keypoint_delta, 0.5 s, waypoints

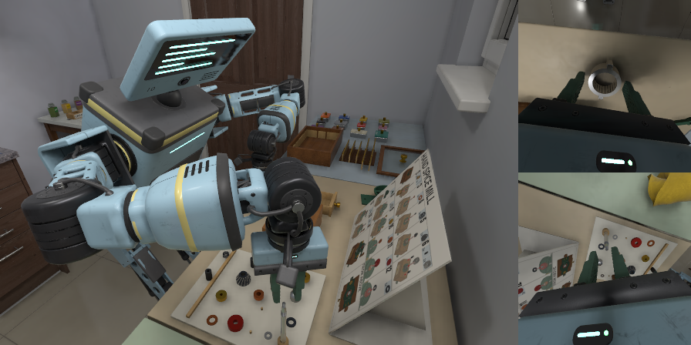R 36 416 335, -1 100 0, -99 -1 -11, 25. L -1 550 830, 0 100 -1, 53 0 85, 69. Base. Camera 577, -1 48 88, 100 3 0

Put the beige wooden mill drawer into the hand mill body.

R500500499500499502500499502 L501463499499499501499499501 B500500500
